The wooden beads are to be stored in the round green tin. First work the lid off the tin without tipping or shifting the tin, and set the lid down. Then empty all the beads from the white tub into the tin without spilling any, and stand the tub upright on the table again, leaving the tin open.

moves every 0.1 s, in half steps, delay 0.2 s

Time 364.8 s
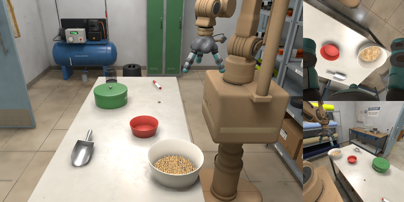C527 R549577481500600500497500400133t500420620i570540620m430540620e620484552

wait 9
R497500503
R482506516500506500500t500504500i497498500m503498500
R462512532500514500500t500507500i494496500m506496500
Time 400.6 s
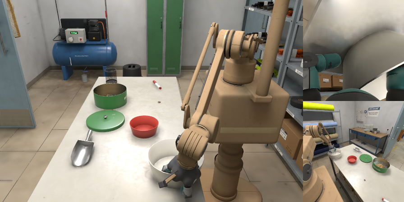C527 R523656406494594533485467593049t500465610i530517610m470517610e570553468

R500408490498500498500
R492406500494500499500
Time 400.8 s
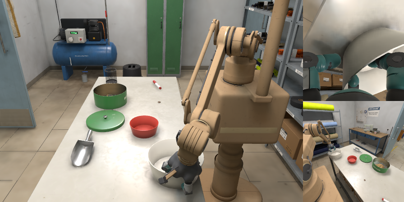C527 R523650405494594533485467593049t500465610i530518610m470517610e571549469

R479410520486500499500
R466418542476500497500i499500500
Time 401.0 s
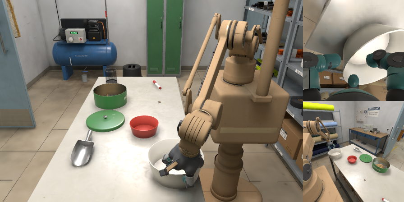C527 R523643403494594533485467593049t500465610i531518610m470517610e572544470

R456426558471500493500
R453432565469500493500
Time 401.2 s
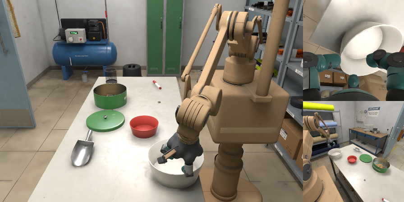C527 R521630405495596528485472595049t500465610i531518610m470517610e572535474

R458444558472500496500
R467458546478500497500
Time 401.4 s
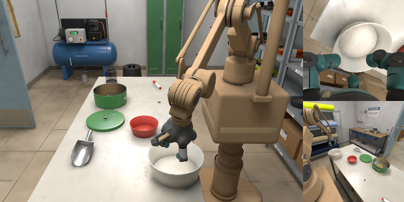C527 R517622411497598517484482597049t500465610i530518610m470517610e571525482

R479474528486500499500
R491488512494500499500
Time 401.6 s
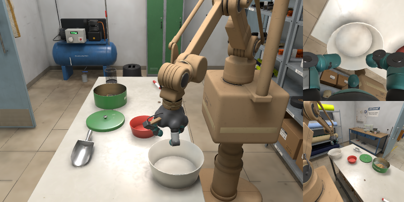C527 R512616417499600507484493598049t500465610i530517610m470517610e571517490

hold
hold
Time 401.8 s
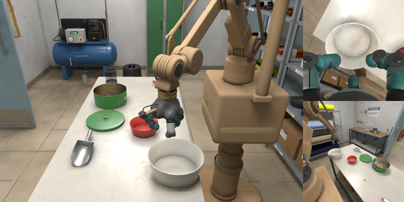C527 R509613421500600501484499599049t500465610i530517610m470517610e571513494

hold
hold
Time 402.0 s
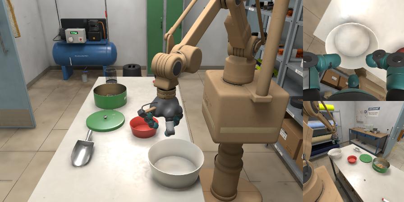C527 R509612421500600500484500599049t500465610i530517610m470517610e571513494

hold
hold
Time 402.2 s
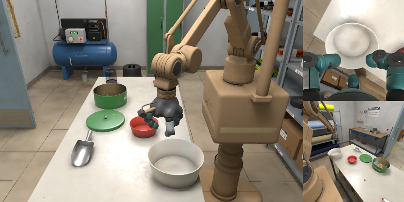C527 R509612421500600500484500599049t500465610i530517610m470517610e571513494

hold
hold
